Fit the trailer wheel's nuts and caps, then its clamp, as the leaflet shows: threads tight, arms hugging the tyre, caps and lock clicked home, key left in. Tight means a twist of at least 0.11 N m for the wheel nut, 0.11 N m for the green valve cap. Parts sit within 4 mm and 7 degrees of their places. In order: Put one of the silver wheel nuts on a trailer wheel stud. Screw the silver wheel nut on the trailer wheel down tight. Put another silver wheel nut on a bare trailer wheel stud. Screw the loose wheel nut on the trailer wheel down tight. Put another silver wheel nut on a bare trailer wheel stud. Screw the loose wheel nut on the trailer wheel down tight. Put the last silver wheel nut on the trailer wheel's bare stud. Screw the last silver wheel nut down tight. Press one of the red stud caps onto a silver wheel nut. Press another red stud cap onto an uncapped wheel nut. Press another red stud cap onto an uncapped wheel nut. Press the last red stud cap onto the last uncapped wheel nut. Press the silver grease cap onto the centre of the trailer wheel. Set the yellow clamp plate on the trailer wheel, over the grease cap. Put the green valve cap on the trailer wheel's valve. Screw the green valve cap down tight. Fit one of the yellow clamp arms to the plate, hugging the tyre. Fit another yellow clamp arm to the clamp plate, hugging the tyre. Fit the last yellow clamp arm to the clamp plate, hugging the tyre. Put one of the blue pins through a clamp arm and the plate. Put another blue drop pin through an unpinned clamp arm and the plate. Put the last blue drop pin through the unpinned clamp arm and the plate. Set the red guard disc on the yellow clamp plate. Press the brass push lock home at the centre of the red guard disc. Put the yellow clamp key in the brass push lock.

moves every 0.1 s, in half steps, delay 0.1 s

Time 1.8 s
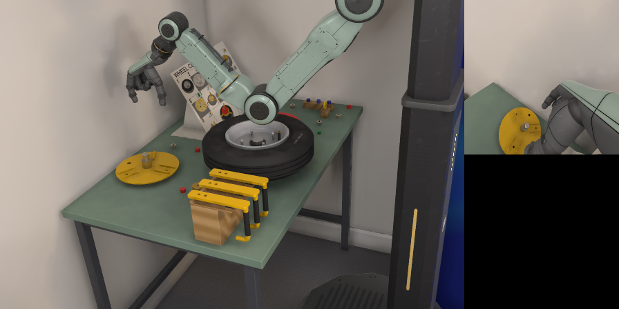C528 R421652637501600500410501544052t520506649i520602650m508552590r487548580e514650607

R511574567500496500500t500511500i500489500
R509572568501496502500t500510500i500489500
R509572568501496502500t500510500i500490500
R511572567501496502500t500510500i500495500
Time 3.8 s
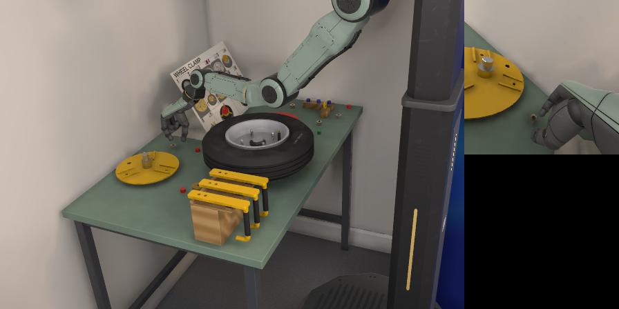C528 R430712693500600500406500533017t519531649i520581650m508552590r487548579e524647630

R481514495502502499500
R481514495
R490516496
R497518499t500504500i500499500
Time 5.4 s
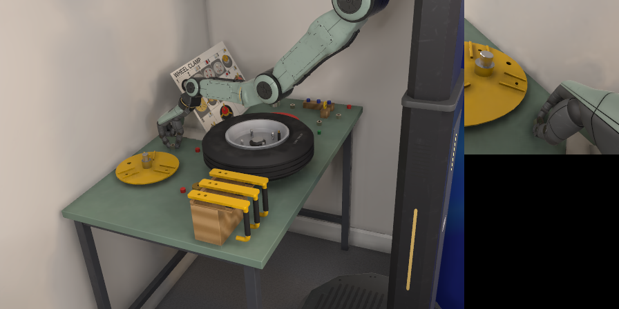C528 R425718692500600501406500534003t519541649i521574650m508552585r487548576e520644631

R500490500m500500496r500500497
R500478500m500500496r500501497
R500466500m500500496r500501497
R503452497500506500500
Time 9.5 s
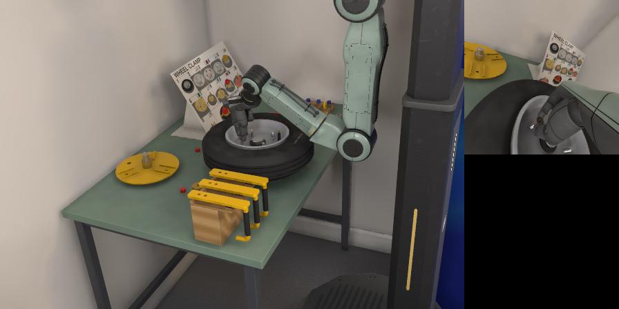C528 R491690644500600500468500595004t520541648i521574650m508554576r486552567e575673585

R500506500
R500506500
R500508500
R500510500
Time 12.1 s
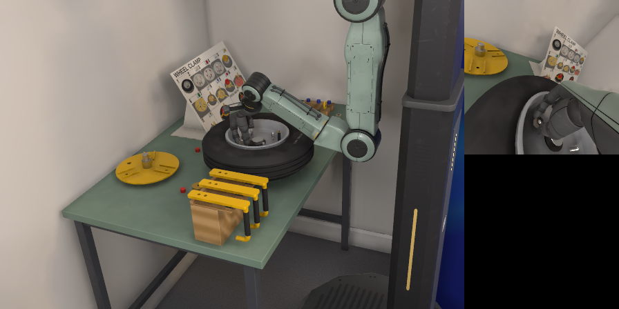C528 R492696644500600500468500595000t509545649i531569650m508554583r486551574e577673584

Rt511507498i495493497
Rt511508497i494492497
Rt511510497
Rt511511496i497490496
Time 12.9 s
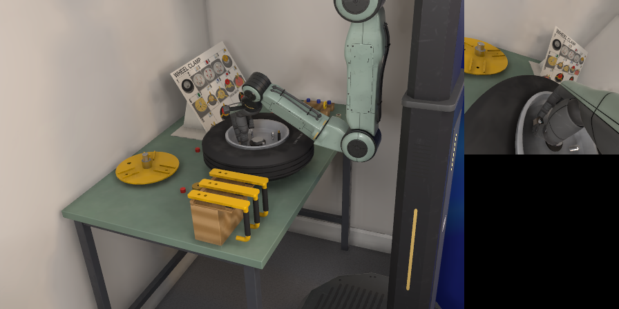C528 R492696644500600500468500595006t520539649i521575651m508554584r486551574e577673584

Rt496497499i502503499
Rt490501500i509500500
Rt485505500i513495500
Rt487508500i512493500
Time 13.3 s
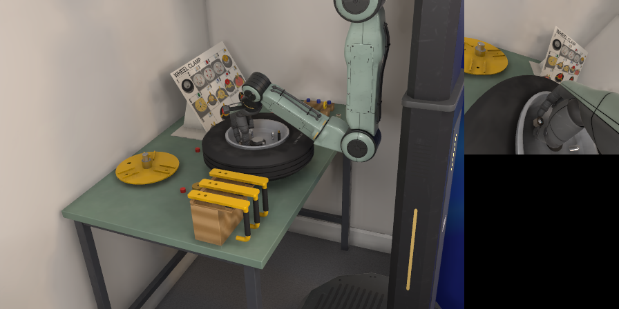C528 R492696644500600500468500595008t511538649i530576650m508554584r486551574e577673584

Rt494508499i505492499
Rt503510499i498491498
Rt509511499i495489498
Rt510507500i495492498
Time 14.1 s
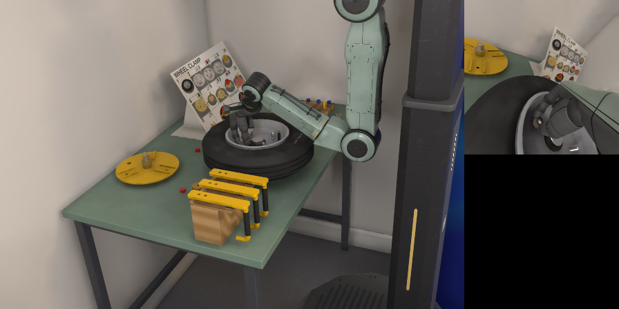C528 R492696644500600500468500595000t510545649i531570650m508554584r486551574e577673584

Rt511508497i494492497
Rt512509497i495492497
Rt511510496i496490496
Rt510512496
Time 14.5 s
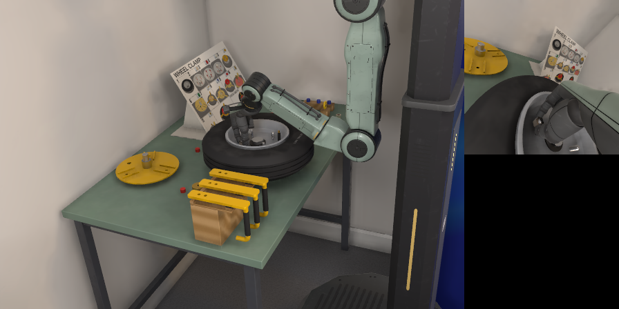C528 R492696644500600500468500595004t517541649i523573650m508554584r486551574e577673584

Rt504500500i498501500
Rt502498500i499503500
Rt501496500i499505500
Rt499497499i501503499
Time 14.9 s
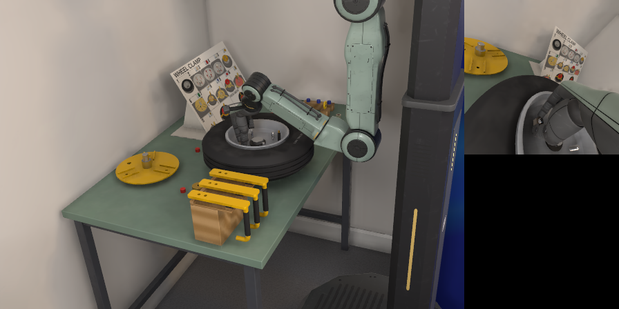C528 R492696644500600500468500595008t520538649i521577650m508554584r486551574e577673584

Rt492499500i506501500
Rt487503500i512497500
Rt486507500i513493500
Rt491508500i508492500
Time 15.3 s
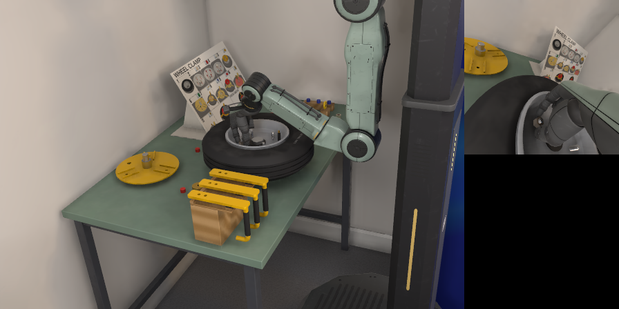C528 R492696644500600500468500595007t510538649i531576650m508554584r486551574e577673584

Rt500509499i501491499
Rt507511499i496490498
Rt509511498i494489497
Rt510506500i496493498
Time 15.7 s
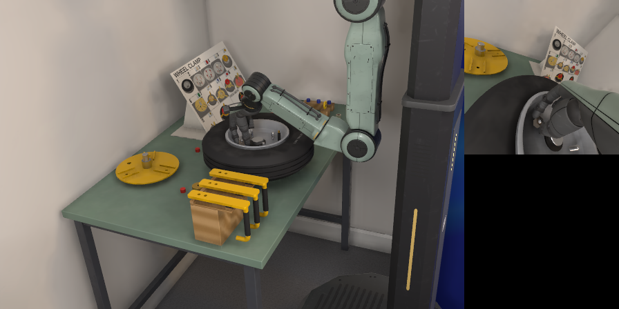C528 R492696644500600500468500595000t507547649i534567650m508554584r486551574e577673584

Rt510505499i496494497
Rt511506499i496494497
Rt511506498i495494497
Rt511507497i494493497
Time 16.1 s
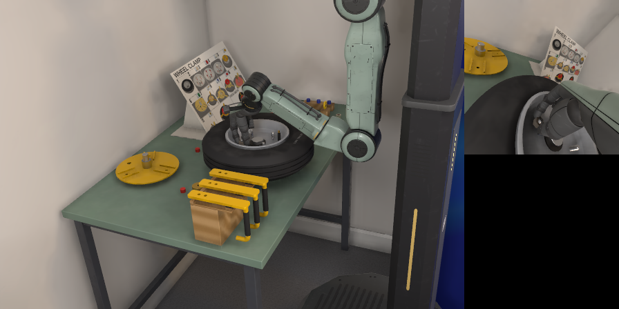C528 R492696644500600500468500595000t510545649i531570650m508554584r486551574e577673584

Rt511508497i494492497
Rt511510496i495491496
Rt510511497i497490497
hold
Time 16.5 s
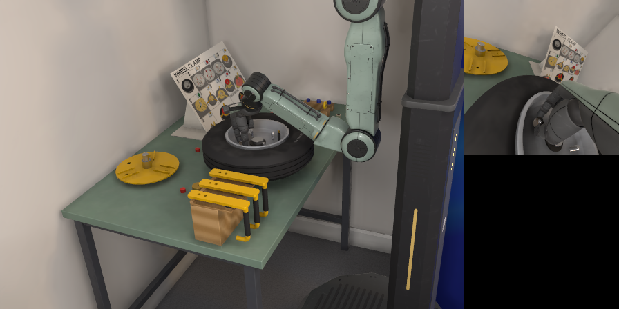C528 R492696644500600500468500595004t518540649i522573650m508554584r486551574e577673584

Rt503499500i499501500
Rt501496500i499504500
Rt500496499i499504499
Rt496498499i504502499
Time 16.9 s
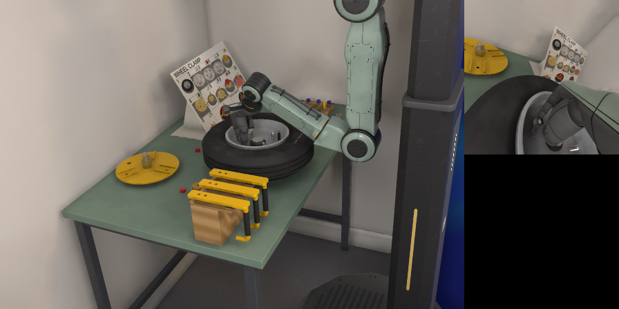C528 R492696644500600500468500595008t520538649i521576650m508554584r486551574e577673584

Rt489501500i510499500
Rt485506500i513495500
Rt488508500i511493500
Rt496509500i504492500
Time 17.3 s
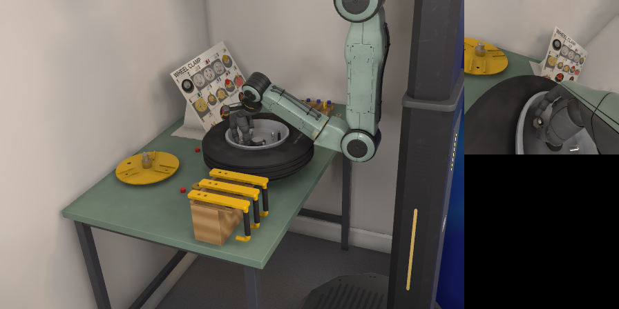C528 R492696644500600500468500595005t507540649i533574650m508554584r486551574e577673584

Rt505510499i498491498
Rt509511499i494489497
Rt510506500i495493498
Rt510505499
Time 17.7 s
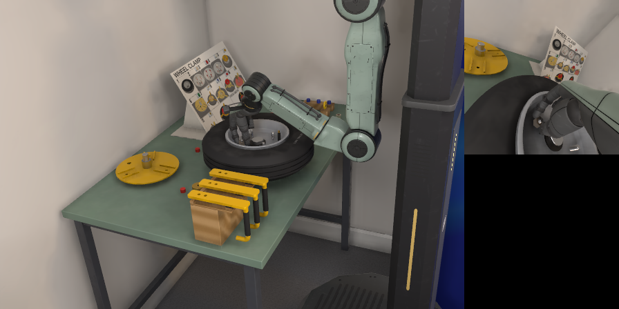C528 R492696644500600500468500595000t507547649i533568650m508554584r486551574e577673584

Ri496494498
Rt510506498i495493497
Rt511507498i495493497
Rt511508497i495492496
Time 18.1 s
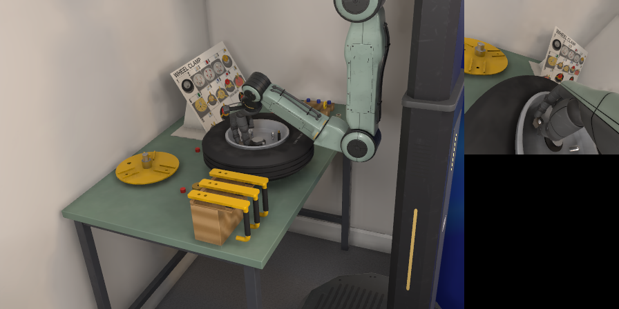C528 R492696644500600500468500595000t510543649i529570650m508554584r486551574e577673584

Rt511510496i495491496
Rt511511496
hold
Rt504500500i498501500
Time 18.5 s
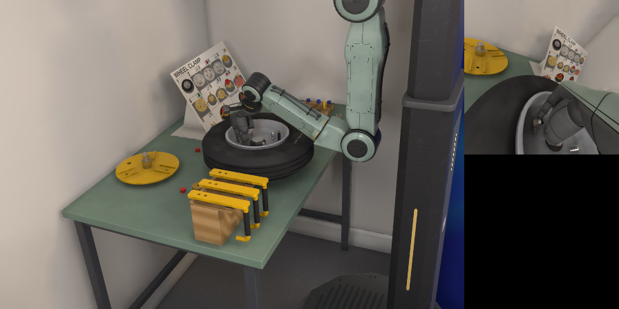C528 R492696644500600500468500595004t518541649i522573650m508554584r486551574e577673584

R500500500t503497500i499503500
Rt502496500i499505500
Rt498497500i502503500
Rt491500500i507500500
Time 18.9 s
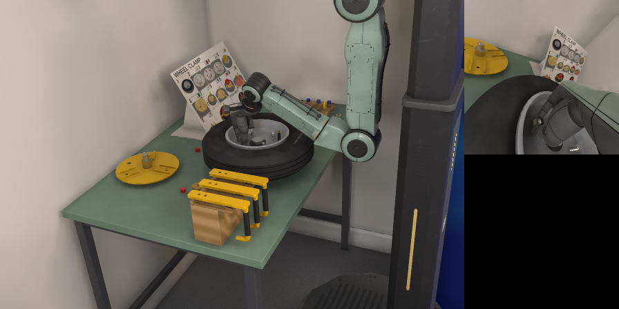C528 R492696644500600500468500595009t521537649i521577650m508554584r486551574e577673584

Rt485504500i512496500
Rt486508500i513493500
Rt493508499i507492499
Rt502509499i500491498
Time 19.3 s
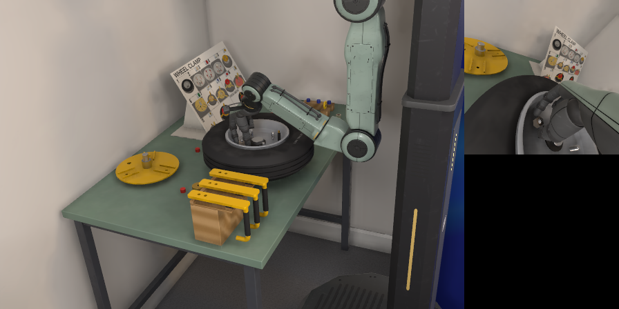C528 R492696644500600500468500595000t504543649i536571650m508554584r486551574e577673584

Rt508511499i495489498
Rt509510499i494490498
Rt510506499i496494498
Ri496494497
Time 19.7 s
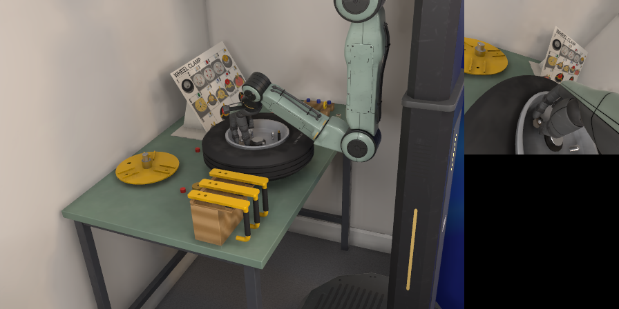C528 R492696644500600500468500595000t507547649i533567650m508554584r486551574e577673584

Rt511506499i496494497
Rt511507498i495494497
Rt511508497i494493497
Rt511509497i494492497
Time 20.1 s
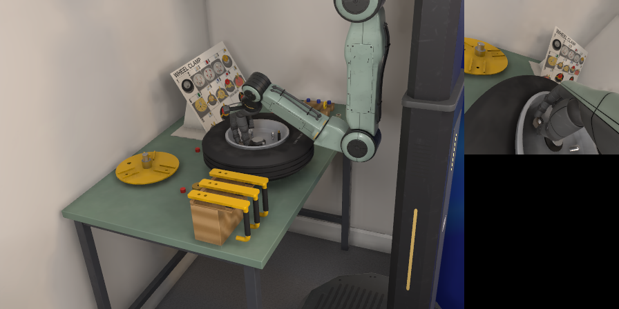C528 R492696644500600500468500595000t511543649i529571650m508554584r486551574e577673584

Rt511510496i495491496
Rt510511496
Rt509512496i500489497
Rt503499500i499502500
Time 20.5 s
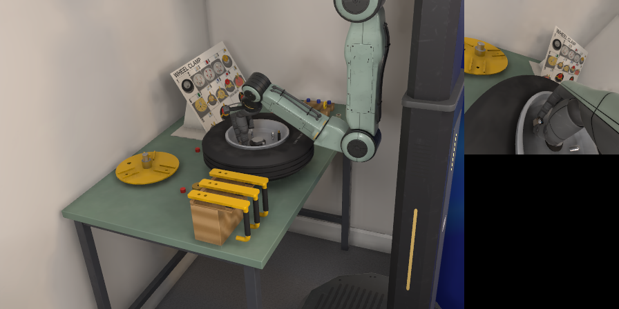C528 R492696644500600500468500595004t520540649i521573650m508554584r486551574e577673584

Rt501496500i499505500
Rt499496500
Rt494498500i505502500
Rt488502500i511498500
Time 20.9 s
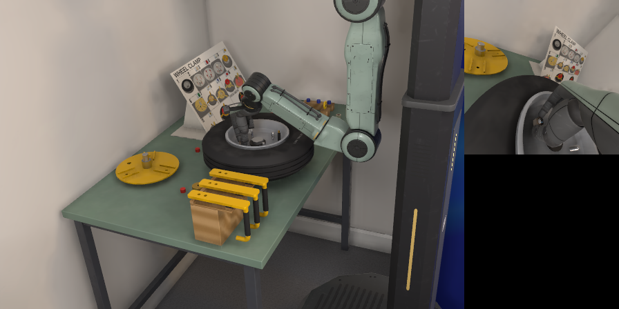C528 R492696644500600500468500595010t520537649i521578650m508554584r486551574e577673584

Rt486507500i514494500
Rt490508500i510492500
Rt498509499i503492499
Rt505510499i496490498
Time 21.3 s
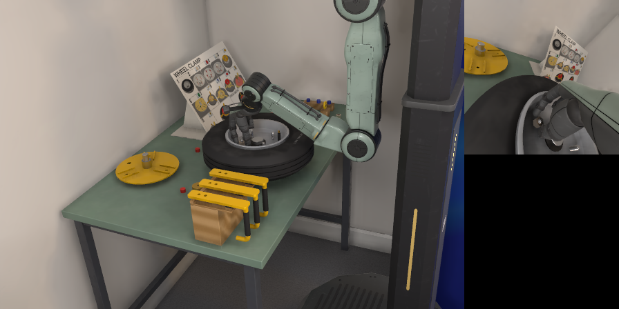C528 R492696644500600500468500595000t505545649i536570650m508554584r486551574e577673584

Rt509511498i494489497
Rt509506499i495493498
Rt510506499i496494498
Rt510506499i496494497
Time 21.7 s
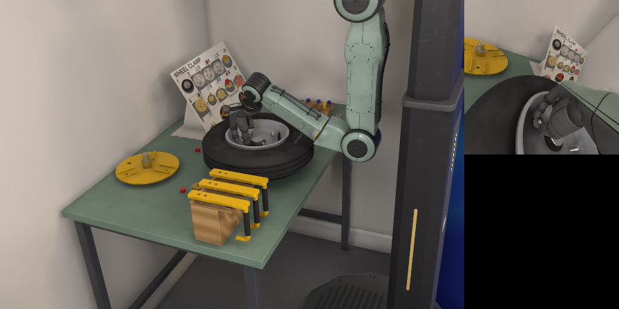C528 R492696644500600500468500595000t508546649i532568650m508554584r486551574e577673584

Rt511507498i496494497
Rt511508498i495493497
Rt511508497i494492497
Rt511509497
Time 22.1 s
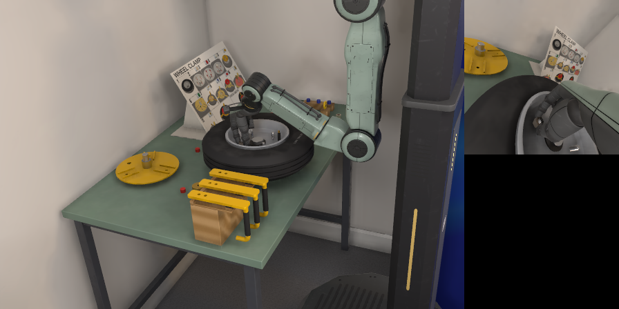C528 R492696644500600500468500595001t512543649i528571650m508554584r486551574e577673584

Rt511511496i496490496
Ri498490497
Rt504500500i498501500
Rt502497500i499504500
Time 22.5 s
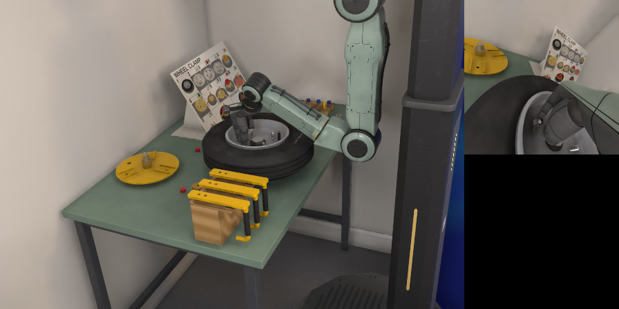C528 R492696644500600500468500595004t520540649i521574650m508554584r486551574e577673584

Rt501496500i499505500
Rt497497499i503503499
Rt490500500i509499500
Rt485505500i513495500
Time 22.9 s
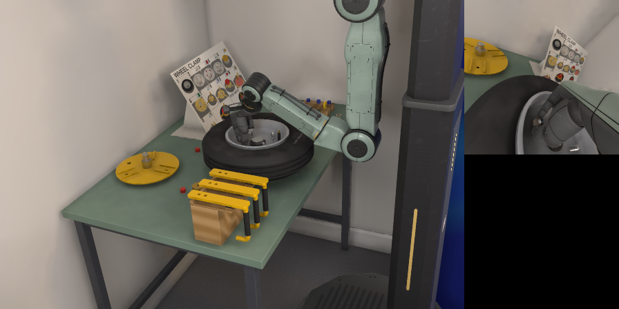C528 R492696644500600500468500595010t518536649i523578650m508554584r486551574e577673584

Rt487508500i512493500
Rt494509499i505493499
Rt503510499i498491498
Rt509511499i495489498
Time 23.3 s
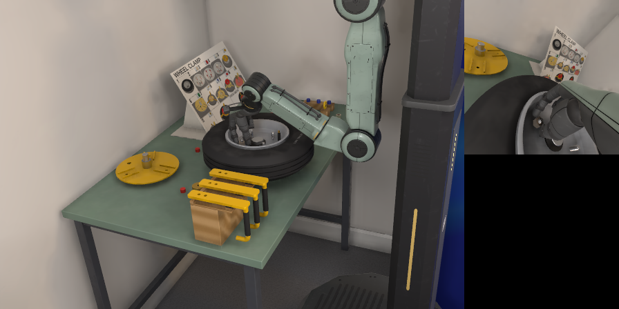C528 R492696644500600500468500595000t504545648i535570650m508554584r486551574e577673584

Rt510507500i495492499
Rt510506499
R500502500t510506499i496494497
Rt510506498i496493496
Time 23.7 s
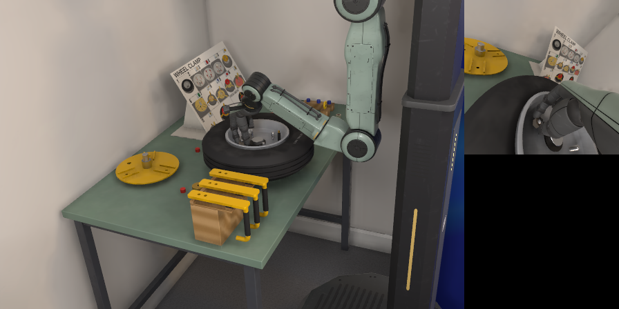C528 R492696644500600500468500595000t508545649i531569651m508554584r486551574e577673584

Rt511507497i495493496
Rt512508497i495493497
Rt512509497i495492497
Rt511510497i495491497
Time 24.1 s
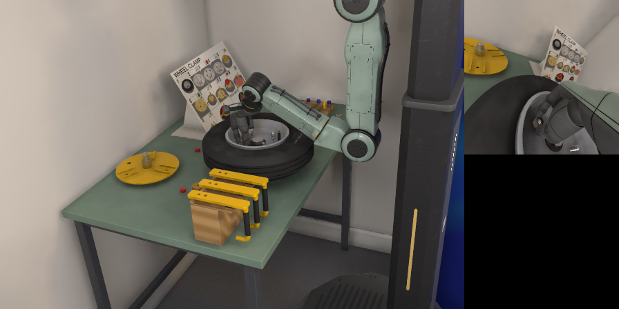C528 R492696644500600500468500595003t514541649i525572650m508554584r486551574e577673584

Rt510512497i497490497
Rt505500500i498501500
Rt503498500i500503500
Rt501496500i499505500
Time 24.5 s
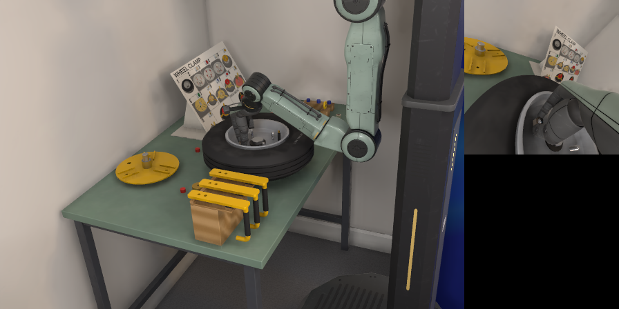C528 R492696644500600500468500595006t520539649i521575650m508554584r486551574e577673584

Rt498497499i500503499
Rt492499500i506501500
Rt487503500i512497500
Rt486507500i513493500
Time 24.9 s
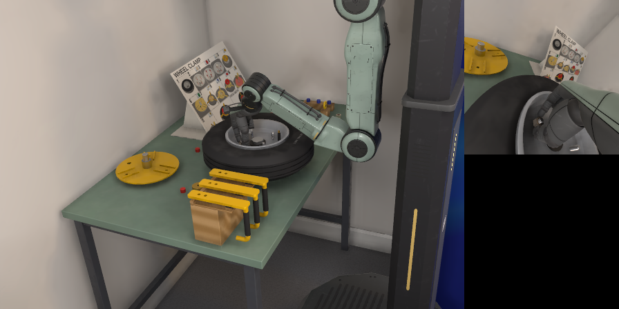C528 R492696644500600500468500595010t515536649i525578650m508554584r486551574e577673584

Rt491508499i508492499
Rt500509499i501492499
Rt507511499i496490498
Rt510511499i495489498
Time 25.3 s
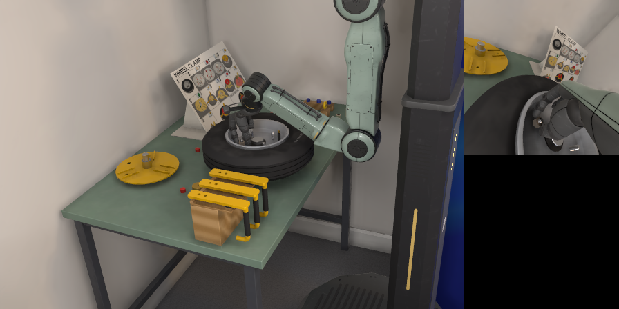C528 R492696644500600500468500595000t506546648i535568649m508554584r486551574e577673584

Rt510506500i496493498
Rt510506499i496494497
Ri495494497
Rt511507498i495493497
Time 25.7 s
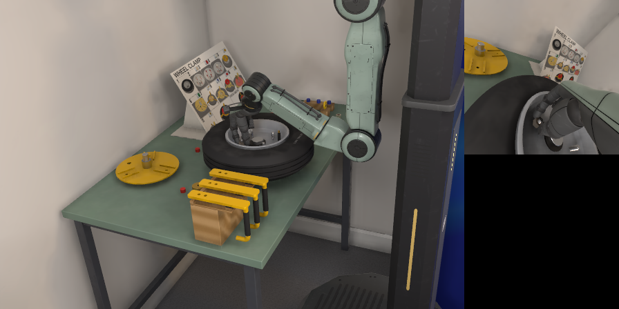C528 R492696644500600500468500595000t509545649i532569650m508554584r486551574e577673584

Rt511507497i495493497
Rt512508497i495492497
Rt512510496i495491496
hold
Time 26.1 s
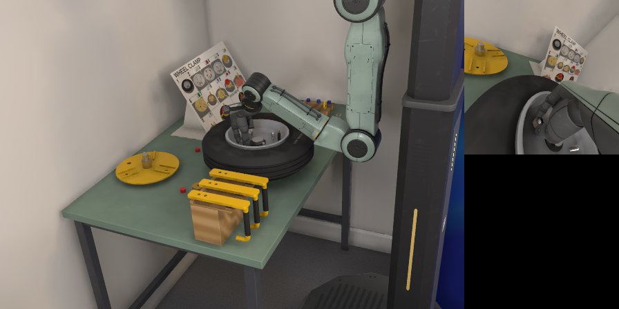C528 R492696644500600500468500595003t514541649i525572650m508554584r486551574e577673584

Rt509512496i499490497
Rt503499500i498502500
Rt502496500i499505500
Rt500496500
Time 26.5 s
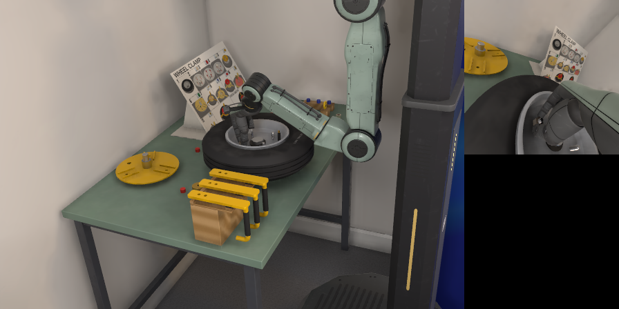C528 R492696644500600500468500595007t520539649i521576650m508554584r486551574e577673584

Rt495498500i504502500
Rt489502500i510498500
Rt485506500i513494500
Rt488508500i511493500
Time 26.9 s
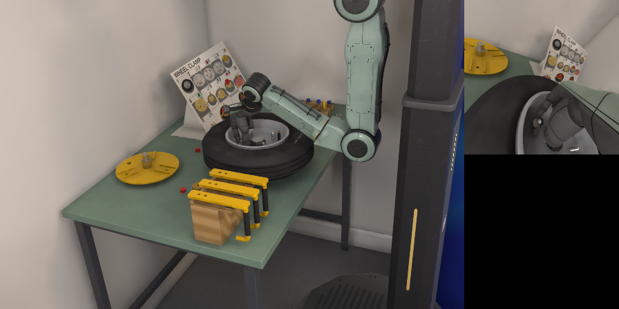C528 R492696644500600500468500595008t512538649i529576650m508554584r486551574e577673584

Rt496508499i504493499
Rt505510499i497491498
Rt510511498i494489497
Rt510506500i495493499
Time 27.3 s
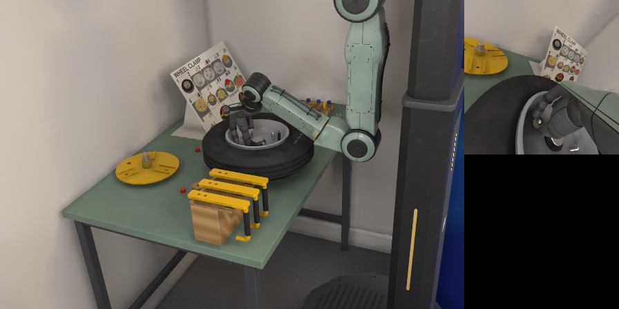C528 R492696644500600500468500595000t506547648i534567649m508554584r486551574e577673584

Ri496494498
Rt510506499i496494497
Rt510507498i496493497
Rt511507497i495493497
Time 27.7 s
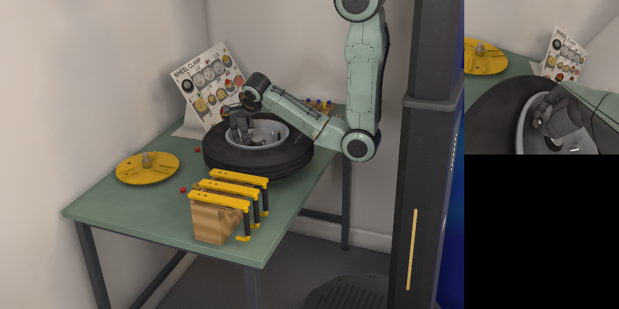C528 R492696644500600500468500595000t509544649i530570650m508554584r486551574e577673584

Rt512508497i495492497
Rt512509497i495492497
Rt511511496i496491496
hold
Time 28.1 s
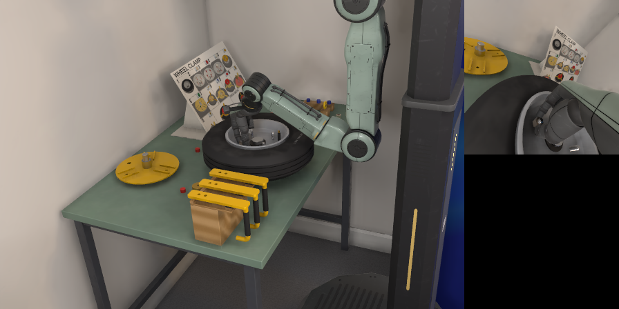C528 R492696644500600500468500595004t517541649i523573650m508554584r486551574e577673584

Rt504500500i498501500
Rt503497500i499503500
Rt502496500i499505500
Rt498497500i502503500
